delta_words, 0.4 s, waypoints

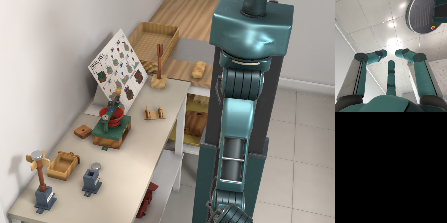R 107 959 580, 0 100 1, 87 0 50, 24, tips 0 -20 152, 17 10 153, -18 10 153. Base. Camera 1229, 2 58 81, 100 -4 0

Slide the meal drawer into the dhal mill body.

R right 0 open 1t500500500i500501500m500501500 B500500454
